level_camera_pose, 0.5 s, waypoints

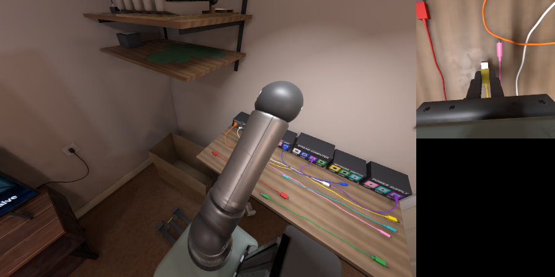R 217 637 560, -14 98 11, 63 0 77, 14. Base. Camera 684, 0 70 71, 100 0 0
R554659390486598511563500577014 B500500500

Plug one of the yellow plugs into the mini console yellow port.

R563654401496598518598500521001
